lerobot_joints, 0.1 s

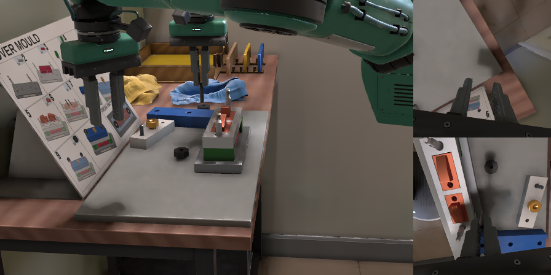R joints 107 -2 -96 91 -73 83 -16, 468 151 1005, 0 0 -100, 96 28 -1, 6. L joints -25 108 29 111 106 -86 3, 480 468 1024, 0 0 -100, 44 90 0, 30. Torso joints 578. Base. Camera -40 1187 1298, 41 -85 -34, -91 -42 -3
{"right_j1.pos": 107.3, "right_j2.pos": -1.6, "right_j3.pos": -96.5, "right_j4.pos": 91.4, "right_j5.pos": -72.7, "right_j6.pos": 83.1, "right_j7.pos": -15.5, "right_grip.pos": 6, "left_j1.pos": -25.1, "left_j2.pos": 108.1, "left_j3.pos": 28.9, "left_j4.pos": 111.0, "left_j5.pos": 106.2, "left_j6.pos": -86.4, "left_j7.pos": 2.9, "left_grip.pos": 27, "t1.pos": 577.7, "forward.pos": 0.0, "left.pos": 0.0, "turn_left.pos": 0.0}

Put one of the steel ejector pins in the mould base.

{"right_j1.pos": 108.8, "right_j2.pos": -3.3, "right_j3.pos": -94.6, "right_j4.pos": 94.8, "right_j5.pos": -71.3, "right_j6.pos": 83.1, "right_j7.pos": -10.3, "right_grip.pos": 0, "left_j1.pos": -25.1, "left_j2.pos": 108.1, "left_j3.pos": 28.9, "left_j4.pos": 111.0, "left_j5.pos": 106.2, "left_j6.pos": -86.4, "left_j7.pos": 2.9, "left_grip.pos": 27, "t1.pos": 577.7, "forward.pos": 0.0, "left.pos": -0.1, "turn_left.pos": 0.0}
